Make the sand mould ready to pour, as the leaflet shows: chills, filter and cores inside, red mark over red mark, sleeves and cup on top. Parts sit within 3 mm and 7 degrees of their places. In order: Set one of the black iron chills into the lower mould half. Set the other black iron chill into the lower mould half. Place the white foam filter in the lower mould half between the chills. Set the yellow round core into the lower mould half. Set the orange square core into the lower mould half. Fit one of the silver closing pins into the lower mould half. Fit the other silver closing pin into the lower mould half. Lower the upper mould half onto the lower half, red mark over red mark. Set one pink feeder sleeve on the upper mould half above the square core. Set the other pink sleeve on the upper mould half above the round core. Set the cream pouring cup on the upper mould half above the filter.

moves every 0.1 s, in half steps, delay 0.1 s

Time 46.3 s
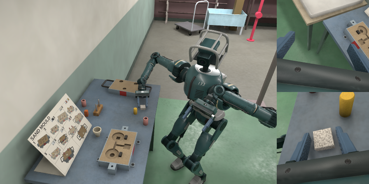C533 R508759587503558419400500497048e538703695 L568684457438557446434500575110e669680464

hold
hold
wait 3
R499470497
R499438490
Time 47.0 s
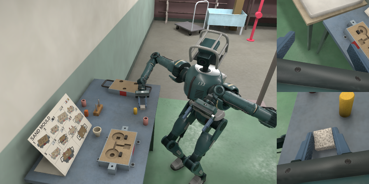C533 R508759587503558419400500497039e538703695 L568684457438557446434500575110e669680464

R495420471
R489420446500502500500
R481434420500504500500
R477452404500506500500
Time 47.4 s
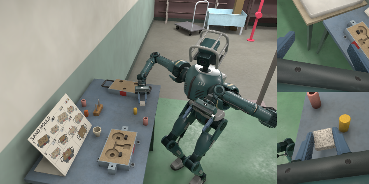C533 R507747583503558419400500497039e535702694 L568684457438557446434500575110e669680464

R474470394499508502500
R475480393497508501500
R473488392498506499500
R473494392500506500500
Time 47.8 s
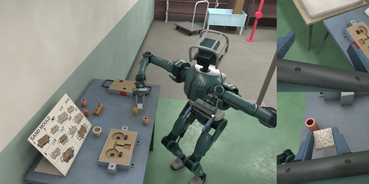C533 R501737560499558419400500502039e517694677 L568684457438557446434500575110e669680464

R472500389500508500500
R473502392499508502500
R473502392499508502500
R470502392500508500500e474488390
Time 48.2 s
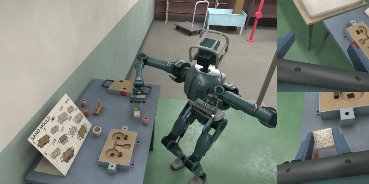C533 R496736536495558419400500506039e505689654 L568684457438557446434500575110e669680464

R471504391500508500500e482490388
R471502391500506500500e491494389
R471502391499506502500
R470504392499508502500
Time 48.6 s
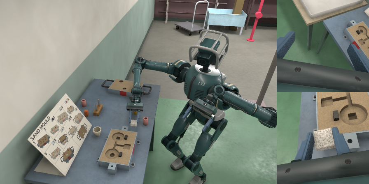C533 R491737513492558419401500510039e502687631 L568684457438557446434500575110e669680464

R470504392500508500500
R470504392500506500500
R471510402499506502500
R474518416499506502500
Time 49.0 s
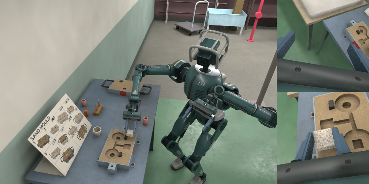C533 R485737490489558419401500514039e504691607 L568684457438557446434500575110e669680464

R483530445
R490538470500504500500
R492528490
hold
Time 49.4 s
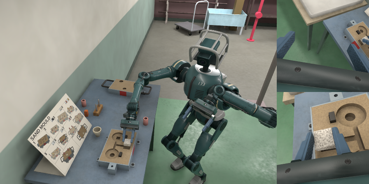C533 R482742477486558420401500517039e509698593 L568684457438557446434500575110e669680464

hold
hold
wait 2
R498500499
hold
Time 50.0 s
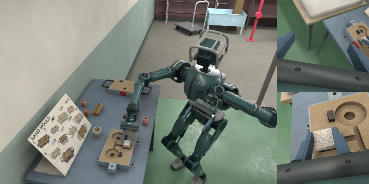C533 R482744477485558420402500518039e510699593 L568684457438557446434500575110e669680464

hold
hold
R500502500
R499506502
R499510502
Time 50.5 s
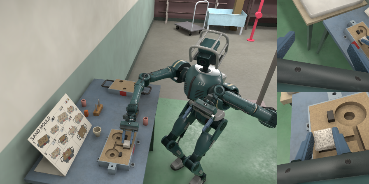C533 R481744477485558420402500518039e510699592 L568684457438557446434500575110e669680464

R499510502
R500510500
R500510500
R500510500
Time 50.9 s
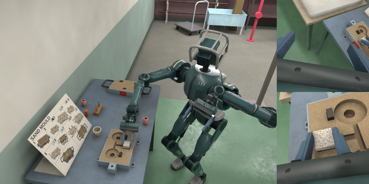C533 R481746477485558420402500518039e510700592 L568684457438557446434500575110e669680464

R500510500
R500510500
R500512500
R500512500
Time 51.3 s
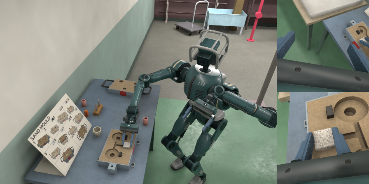C533 R481748477485558420402500518039e510702592 L568684457438557446434500575110e669680464

R500512500
R500508500
hold
hold
R500504500500498500515
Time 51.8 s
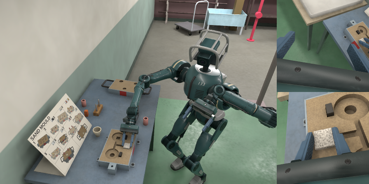C533 R481750477485558420402499518039e510703592 L568684457438557446434500575110e669680464

hold
R498502499500500500500
hold
hold
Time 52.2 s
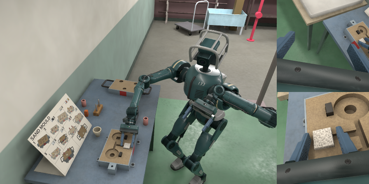C533 R481750477486558420401499517054e510703592 L568684457438557446434500575110e669680464

R500500500
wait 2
R499472509 L483512524500510500500
R499444521500502500500 L465526549500520500460
R498432548500506500500 L451536571499528502460
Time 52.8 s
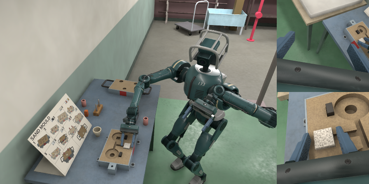C533 R481749478486558420402500517054e510702593 L567685458437557447436500577110e669680464

R500440575500508500500 L445542581499532502460
R500444592500508500500e476422591 L441544588499534502460e464488494
R501448597500510500500 L440546590499534502464e457484494
R501450597501510498500 L441544588499534502500e452486494
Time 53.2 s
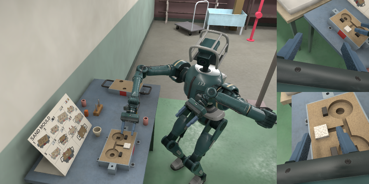C533 R481735491481557420403499522054e505687607 L556694475427557462454500589077e662678463

R501450597501510498500 L441546588499534502500e443490493
R500450599503510499500 L441546588501536503500e439494495
R500450599502508501500 L442546589501536503500
R501450597500508500500 L444546590499534502500
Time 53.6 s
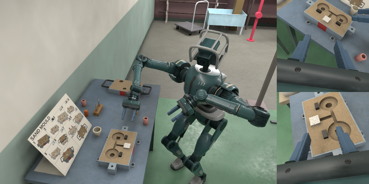C533 R481724512476558422404500530054e504677628 L544703493419556481477500597050e651676461

R499450596500510500500 L442544589499534502500
R499448596500510500500 L444544587502534501500e421506505
R499448596500508500500 L446546587502534501500e422510508
R501448597501508498500 L445546588501534503500e420514512
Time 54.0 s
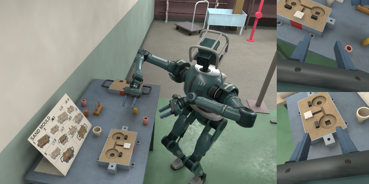C533 R481715530471557423407499536054e507674648 L533712510416555499499500600050e634677461

R501450597501510498500 L445546588501536503500
R501448597502510501500 L446544587499536502500
R498448598502510501500 L446544587499534502500e417522528
R498448598500508500500 L445546588501534503500e418518534
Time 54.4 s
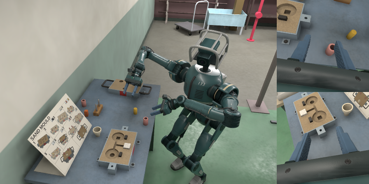C533 R481703552465557426410500543054e514677667 L521723531419554523527500596050e617680465

R499450596501508498500 L446546587501534503500e422516539
R501454590501508498500 L446546587501534503500e422512546
R501458578502508501500 L449544586502534501500
R500466564502506501500 L453540579502532501500
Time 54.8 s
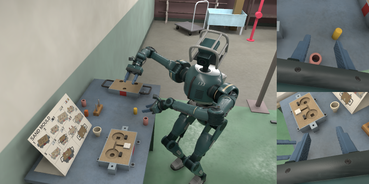C533 R481692572460557428413500549054e522684681 L510732550427553543550500586050e600684473

R498474548500504500500 L457536570501528503500
R499486528 L465528556499522502500
L474520543499516502500
L485508521
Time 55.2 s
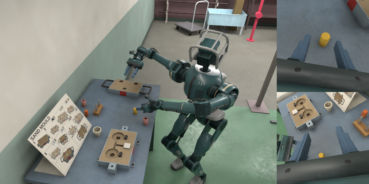C533 R481687582458557430414500552054e526688685 L502740564436552556566500575050e586679487

L494502506500502500500
hold
hold
L499500497
